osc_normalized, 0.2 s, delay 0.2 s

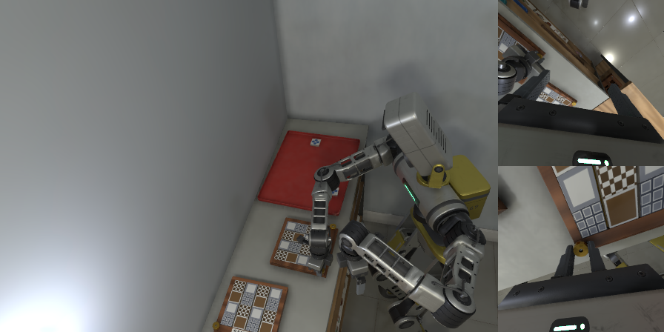R 454 41 43, 0 0 -100, -64 -77 0, 26. L 401 221 298, 0 0 -100, 0 100 0, 110. Base. Camera 649 829 1466, -2 -71 -71, -97 19 -16

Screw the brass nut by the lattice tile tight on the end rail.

[0.000, 0.000, 0.000, 0.000, 0.000, -0.377, 0.35, 0.000, 0.000, 0.000, 0.000, 0.000, 0.000, -1.00, 0.000, 0.000, 0.000]
